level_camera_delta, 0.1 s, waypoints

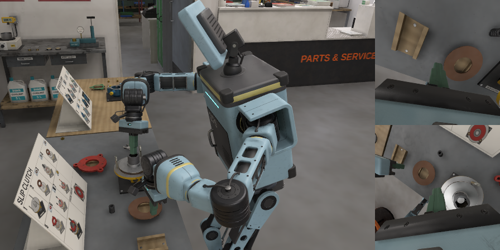R -198 655 1094, 0 94 -33, -85 17 49, 0. L -104 781 896, -5 100 4, -47 -6 88, 0. Base. Camera 855, 1 44 90, 100 -2 0

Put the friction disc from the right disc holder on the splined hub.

R507551473515525493501 L499509508501500498500 B500500500
